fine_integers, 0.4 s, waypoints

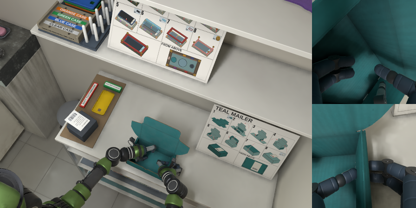R 561 -108 22, 67 -1 -75, -3 -100 -2, 15, tips 0 -18 128, 12 14 130, -12 14 129. L 567 15 24, 42 -43 -80, 54 -59 60, 31, tips 0 26 129, 12 -23 129, -12 -22 129. Base. Camera 100 -142 1407, 48 15 -87, 39 -92 5
56124,-10768,2183,-29290,536,-11186,1507,0,-1801,12787,1152,1407,12960,-1151,1424,12948,56713,1513,2372,23499,9275,3197,3115,0,2568,12886,1152,-2266,12922,-1152,-2247,12912,0,0,0

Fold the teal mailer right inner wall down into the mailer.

56178,-10837,2352,-29260,579,-11211,7,0,-323,11925,1151,296,12458,-1151,349,12394,56670,1321,1286,23252,9054,3260,3758,0,2588,12894,1151,-2922,13281,-1152,-2899,13314,2,-21,-5
